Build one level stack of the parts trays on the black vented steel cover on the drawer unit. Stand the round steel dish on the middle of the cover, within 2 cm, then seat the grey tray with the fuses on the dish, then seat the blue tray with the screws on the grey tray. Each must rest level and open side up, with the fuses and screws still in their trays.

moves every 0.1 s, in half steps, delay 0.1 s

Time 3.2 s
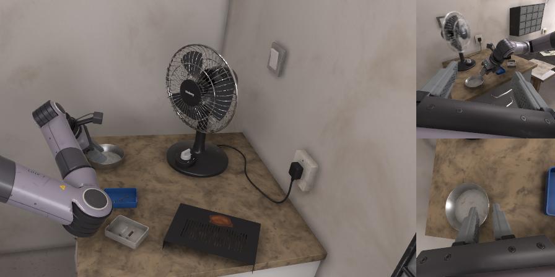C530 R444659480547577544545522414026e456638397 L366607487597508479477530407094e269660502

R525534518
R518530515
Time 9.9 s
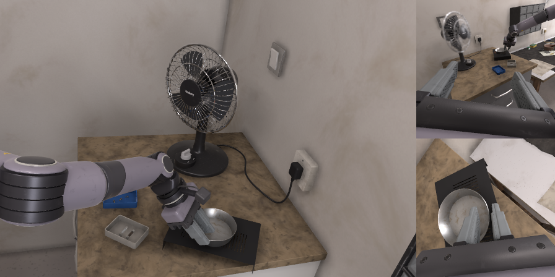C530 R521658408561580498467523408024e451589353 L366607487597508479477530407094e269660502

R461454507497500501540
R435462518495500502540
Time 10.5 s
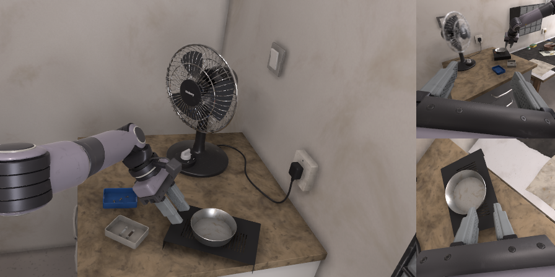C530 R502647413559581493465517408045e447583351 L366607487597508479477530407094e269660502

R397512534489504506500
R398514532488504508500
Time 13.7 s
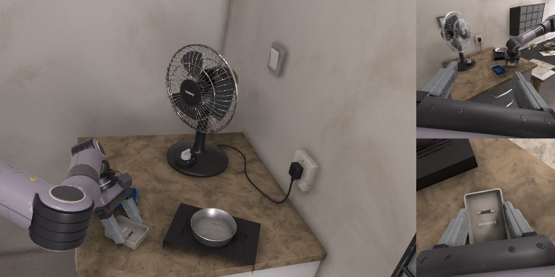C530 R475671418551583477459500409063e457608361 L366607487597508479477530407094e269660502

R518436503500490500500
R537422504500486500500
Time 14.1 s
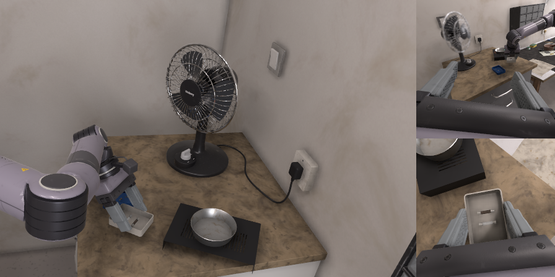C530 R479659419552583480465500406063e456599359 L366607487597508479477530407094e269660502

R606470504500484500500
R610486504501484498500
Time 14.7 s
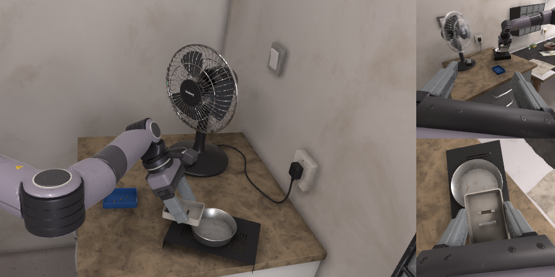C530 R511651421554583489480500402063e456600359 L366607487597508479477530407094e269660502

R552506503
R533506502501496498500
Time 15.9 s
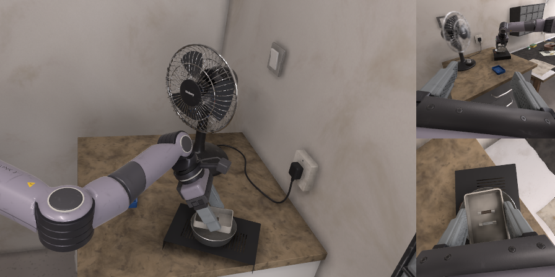C530 R527655420555583493486500401063e458611364 L366607487597508479477530407094e269660502

R501510498
hold
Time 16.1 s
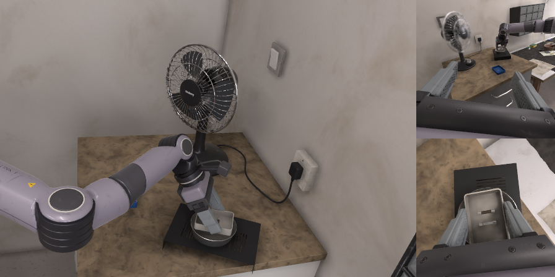C530 R528656420555583493486501401063e458611364 L366607487597508479477530407094e269660502

hold
hold
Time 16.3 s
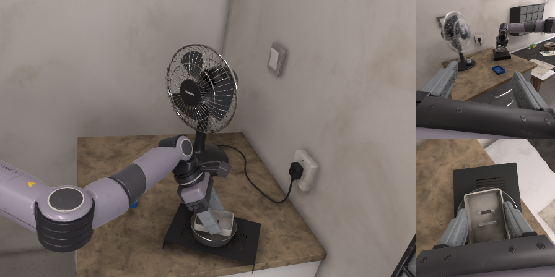C530 R527656420555583493486501401063e458611363 L366607487597508479477530407094e269660502

R500502500498500499520
hold
hold
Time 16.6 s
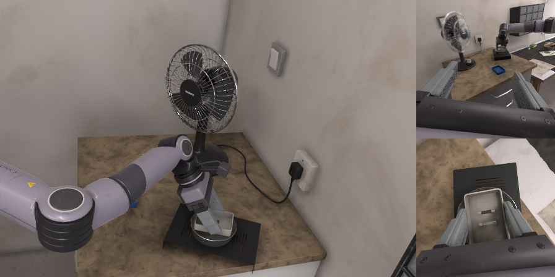C530 R527656420556583492486500401063e458611364 L366607487597508479477530407094e269660502

hold
hold
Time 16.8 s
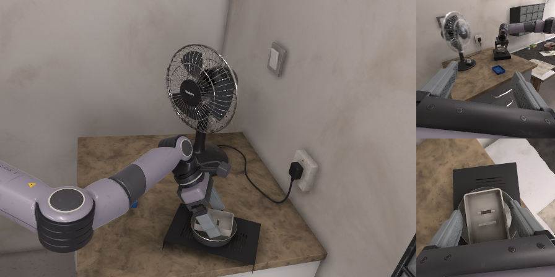C530 R528657420556583492486500401083e458611364 L366607487597508479477530407094e269660502

hold
R497492501
R492480503
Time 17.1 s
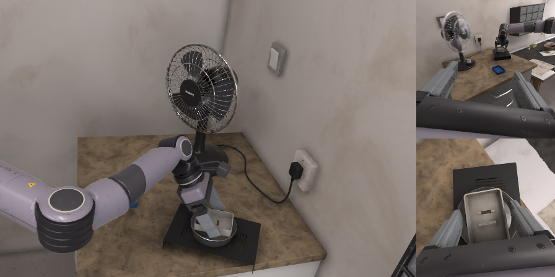C530 R527656420556583492486500401083e458611364 L366607487597508479477530407094e269660502

R486464503
R480454503
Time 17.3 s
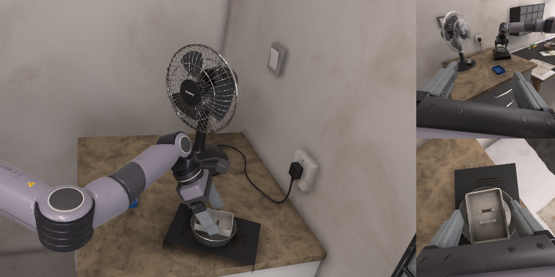C530 R526654421556583492486500401083e458611363 L366607487597508479477530407094e269660502

R464454510500498500500
R440462522500494500500
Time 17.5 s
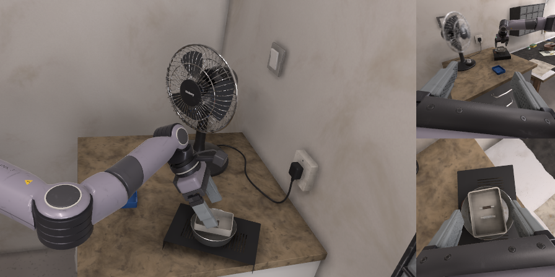C530 R524649421556583492486500401083e458608363 L366607487597508479477530407094e269660502

R421476532501490498500
R408496538499488497500
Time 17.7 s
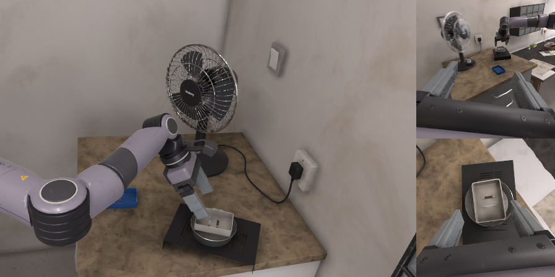C530 R517645423556582494489500401083e457605361 L366607487597508479477530407094e269660502

R401510541499486497500
R401516541499484497500
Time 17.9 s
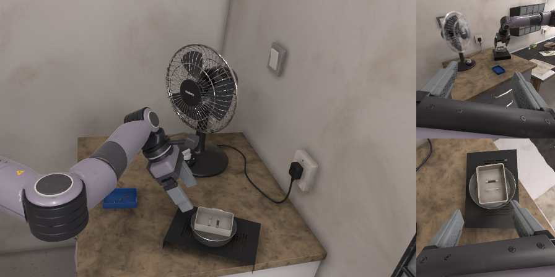C530 R506645428558581496493500400083e456601360 L366607487597508479477530407094e269660502

R401516541501486498500
R400516543501486498500
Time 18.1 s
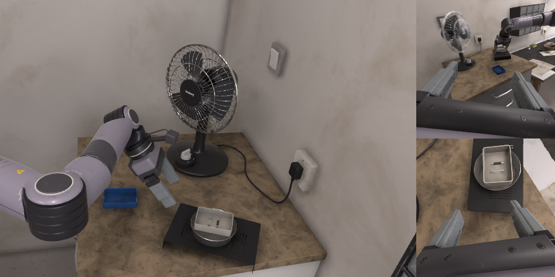C530 R496646431559580499499500400083e456601360 L366607487597508479477530407094e269660502

R402514544499486497500
R403514542500486496500
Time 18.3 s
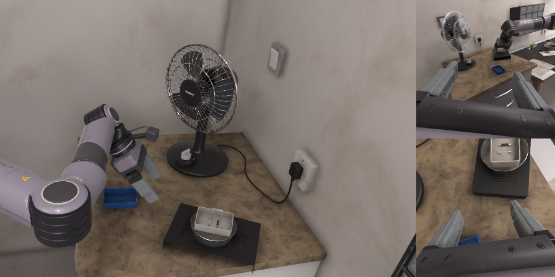C530 R485648436560580503504500400083e457606361 L366607487597508479477530407094e269660502

R405516541500486496500e509576555
R405518541499484497500e509560561
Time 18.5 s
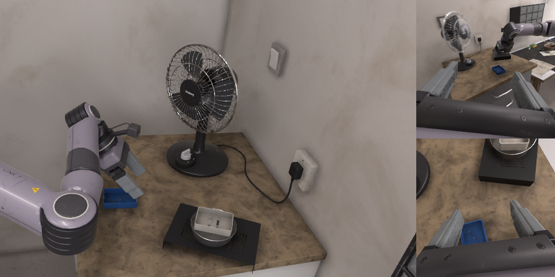C530 R475649440562579506509500400083e458615366 L366607487597508479477530407094e269660502

R419522538499484497500e506542556
R438532532501486498500e504520545
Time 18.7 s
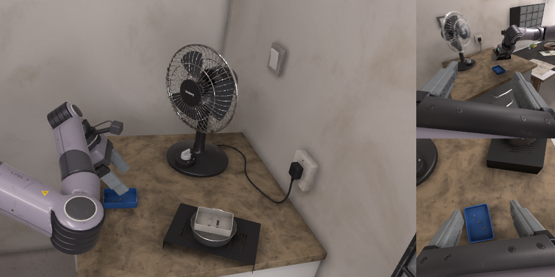C530 R465651444562578510516500401083e459622373 L366607487597508479477530407094e269660502

R465534523501490498500e503508525
R487532512
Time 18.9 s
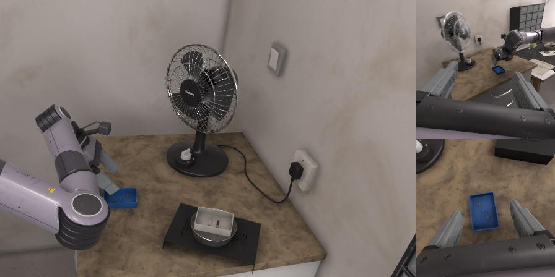C530 R459654447563577512520500402083e460625378 L366607487597508479477530407094e269660502

R499522504500496500500
hold
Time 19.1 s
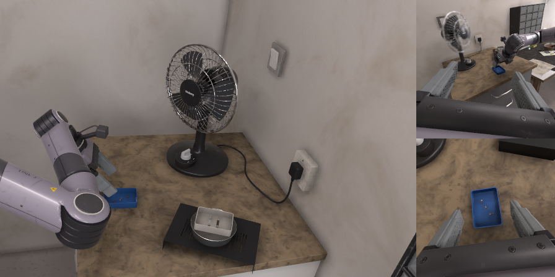C530 R458657448563577513521499402083e460626379 L366607487597508479477530407094e269660502

hold
hold
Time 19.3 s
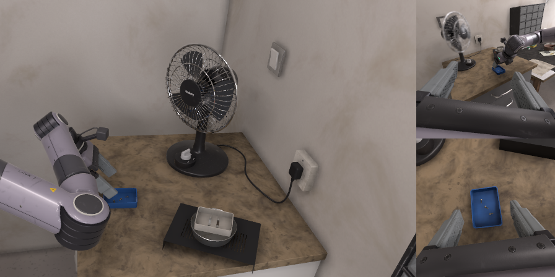C530 R458658448563577514522499403083e459626378 L366607487597508479477530407094e269660502

R509514504500502500500
R519530505500506500500
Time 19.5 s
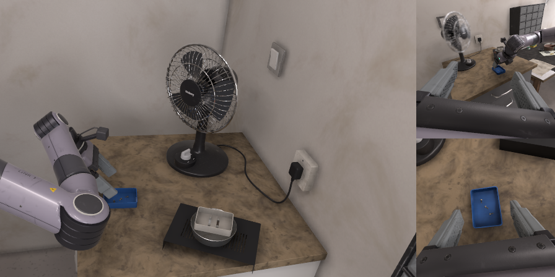C530 R458658448562577514522500403083e459626378 L366607487597508479477530407094e269660502

R526544506500506500500
R526548506501504498500
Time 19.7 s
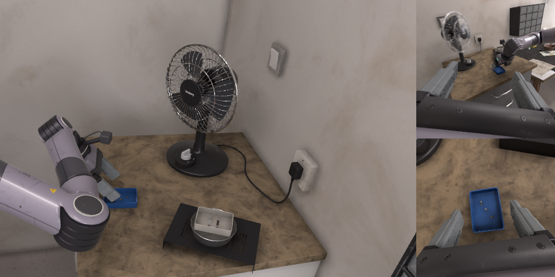C530 R461662449563577512520500402083e459626378 L366607487597508479477530407094e269660502

R522540504
R514528503
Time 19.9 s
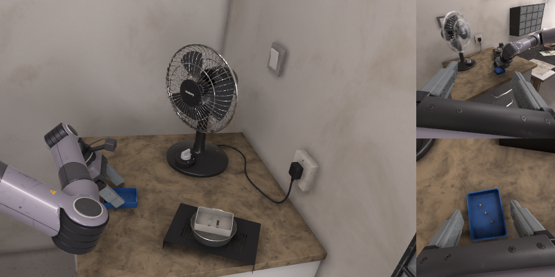C530 R464667450563576512519500402083e459627377 L366607487597508479477530407094e269660502

R506514500
R502504501
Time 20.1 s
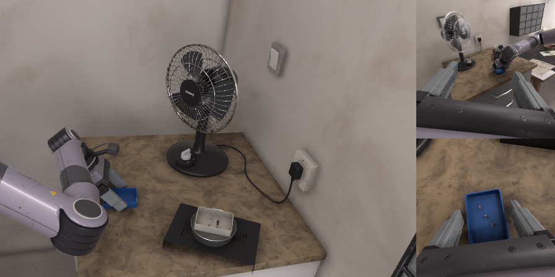C530 R465670450564576512519500402083e458628377 L366607487597508479477530407094e269660502

hold
R500500500500500500471
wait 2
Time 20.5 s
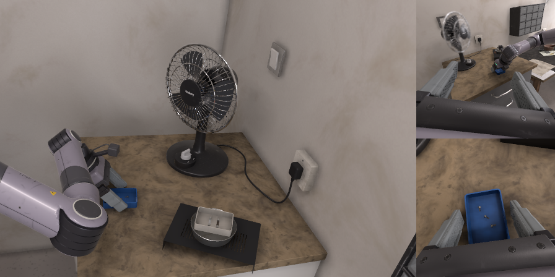C530 R465670450564576512519500402083e458628377 L366607487597508479477530407094e269660502

hold
hold
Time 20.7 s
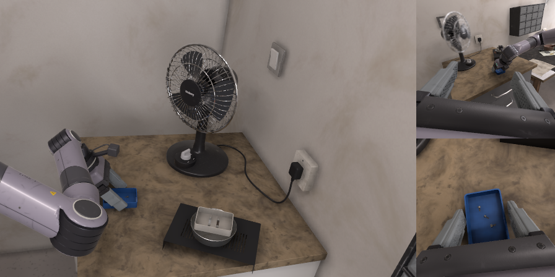C530 R465670450564576512519500402063e458628377 L366607487597508479477530407094e269660502

hold
hold
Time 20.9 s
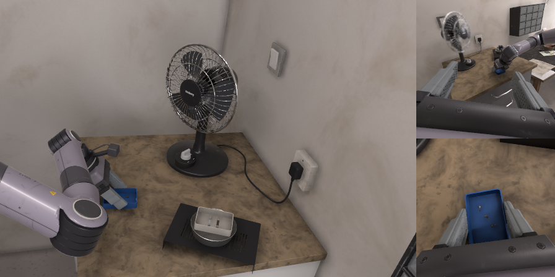C530 R465670450564576512519500402063e458628377 L366607487597508479477530407094e269660502

hold
R500482500500502500500
R503460499501506503500
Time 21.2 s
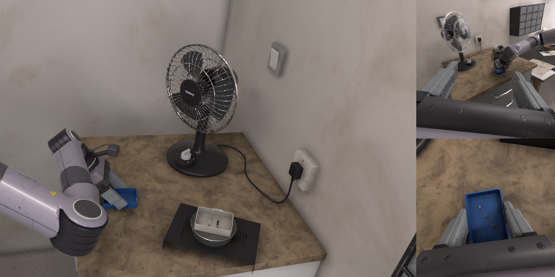C530 R465670450564576512519499402063e458628377 L366607487597508479477530407094e269660502

R513432494502510501500
R527416487500514500500
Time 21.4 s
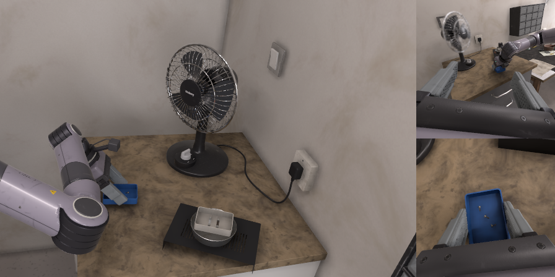C530 R465664450563577510516500401063e459627377 L366607487597508479477530407094e269660502

R549416472498516499500
R571432461500516500500
